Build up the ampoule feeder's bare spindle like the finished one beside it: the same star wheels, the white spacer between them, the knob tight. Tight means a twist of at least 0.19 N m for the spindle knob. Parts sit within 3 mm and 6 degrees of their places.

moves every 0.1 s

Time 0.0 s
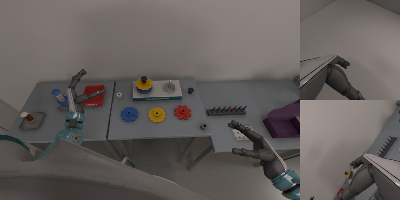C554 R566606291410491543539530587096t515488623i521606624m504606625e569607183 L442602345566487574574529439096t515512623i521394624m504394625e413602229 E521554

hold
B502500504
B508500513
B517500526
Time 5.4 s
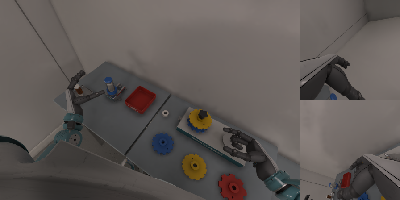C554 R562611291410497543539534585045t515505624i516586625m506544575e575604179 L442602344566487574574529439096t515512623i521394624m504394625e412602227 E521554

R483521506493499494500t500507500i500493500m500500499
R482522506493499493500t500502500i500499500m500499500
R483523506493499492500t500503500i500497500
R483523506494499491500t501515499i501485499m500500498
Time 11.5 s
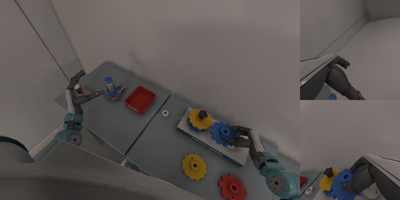C554 R581636306440559554567500574017t515525624i515570625m506545563e588604190 L442602344566487574574529439096t515512623i521394624m504394625e412602227 E521554

R549497499500506500500
R535501499500504500500
R520504499500503500500
R507505499
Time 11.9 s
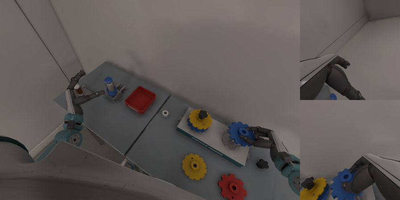C554 R597636306444559558572500569017t515525624i515570625m506545563e596599190 L442602344566487574574529439096t515512623i521394624m504394625e412602227 E521554

R501504500
hold
hold
hold
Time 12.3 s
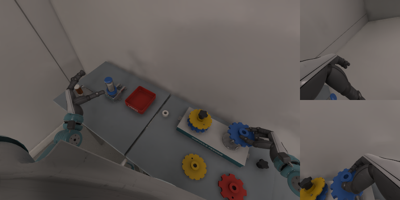C554 R598637306444559558572500569017t515525624i515570625m506545563e596600190 L442602344566487574574529439096t515512623i521394624m504394625e412602227 E521554

R499501500
R498504500
R498508500
R499511500501500500500
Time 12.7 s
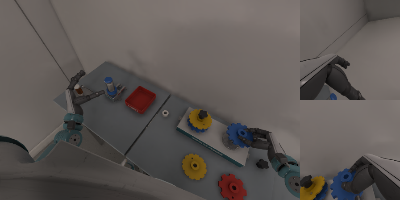C554 R597639306444559559572500569017t515525624i515570625m506545563e596600190 L442602344566487574574529439096t515512623i521394624m504394625e412602227 E521554

R500513500
R500514500
R500515500
R500517500
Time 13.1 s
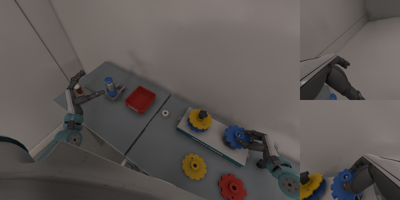C554 R597645306444558559572499569017t515525624i515570625m506545563e596600192 L442602344566487574574529439096t515512623i521394624m504394625e412602227 E521554

R499520500
R499522500
R499522499
R499520500
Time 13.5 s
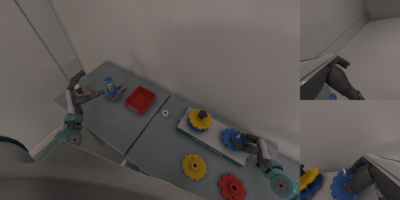C554 R597654306444558559572499569017t515526624i515570625m506545563e599599195 L442602344566487574574529439096t515512623i521394624m504394625e412602227 E521554

R499515500
R499509499
R499504500
R499502500
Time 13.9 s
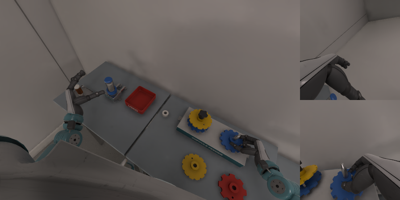C554 R597657306444558559572499569017t516525624i515570625m506545563e602598197 L442602344566487574574529439096t515512623i521394624m504394625e412602227 E521554

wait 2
Rt500508498i501492498
Rt499500500i499500500
Rt500499500i500501500
R499501500499499500500t500498500i500501500
R498496501t500498500i500502500
R499488501500500501500t500497500i500502500
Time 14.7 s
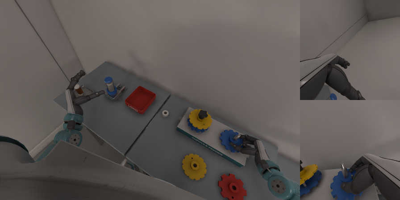C554 R597657306444559558572500570021t516523624i515573625m506545563e602598197 L442602344566487574574529439096t515512623i521394624m504394625e412602227 E521554

R499476500t499491500i500508500m500499504
R500466499t499490500i500510500m500499506
R501461499i500506500m500500506
R501460500m500500506
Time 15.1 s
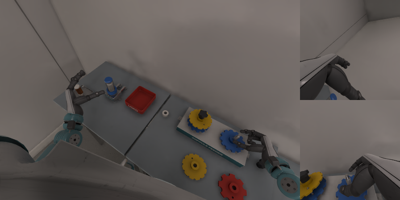C554 R597644306444558559572500569034t515514624i515582625m506544568e596600192 L442602344566487574574529439096t515512623i521394624m504394625e412602228 E521554

R500467501m500500505
R500477500500500500500m500499504
R500488500
hold
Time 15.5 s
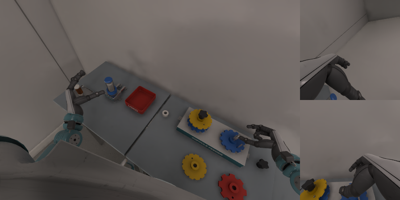C554 R597633306444558559572500569035t515513624i515581625m506543573e595600190 L442602344566487574574529439096t515512623i521394624m504394625e412602227 E521554

Rm500500501
hold
B500500501
B499496510
B498488526
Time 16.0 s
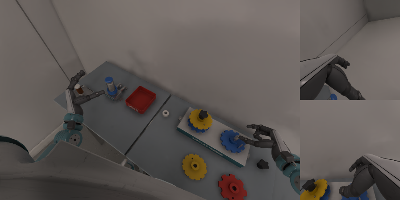C554 R597633306444558559572500569035t515512624i515581625m506543574e596600189 L442602344566487574574529439096t515512623i521394624m504394625e412602227 E521554

B497481543
B496476555
B496474560
B496474558
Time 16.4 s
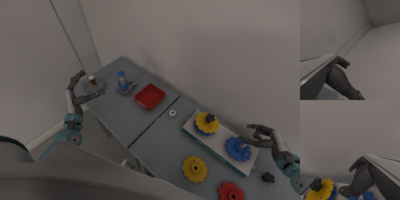C554 R597633306444558559572500569035t515512624i515581625m506543574e595600190 L442602344566487574574529439096t515512623i521394624m504394625e412601228 E521554

B496478550
B497485536
B499493518
hold
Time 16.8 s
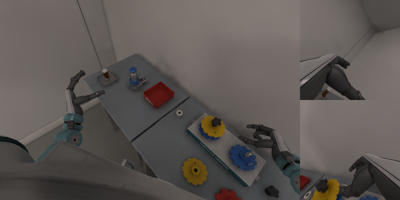C554 R597633306444558559572500569035t515512624i515581625m506543574e595600190 L442602344566487574574529439096t515512623i521394624m504394625e411602228 E521554

hold
hold
hold
hold
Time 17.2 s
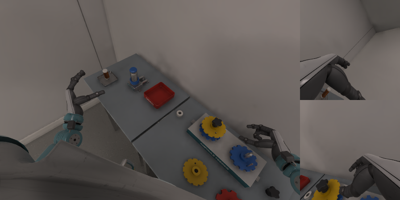C554 R597633306444558559572500569035t515512624i515581625m506543574e595600190 L442602344566487574574529439096t515512623i521394624m504394625e412602228 E521554

hold
hold
E489499
E464498
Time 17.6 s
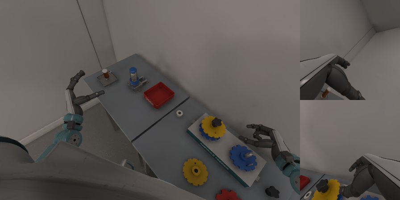C554 R596633307443558558571500570035t515512624i515581625m506543574e596600190 L441602343565487575575529440096t515512623i521394624m504394625e412602227 E520554

E430496
E399495
E379493
E374493
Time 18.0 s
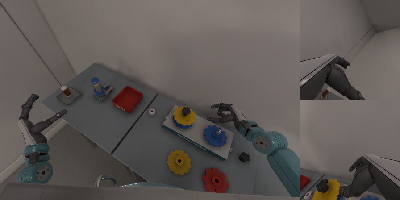C553 R562634337426558533541500591035t515512624i515581625m506543574e604600228 L404602313533487593591529472096t515512623i521394624m504394625e420602194 E498552

E385494
E410495
E445497
hold
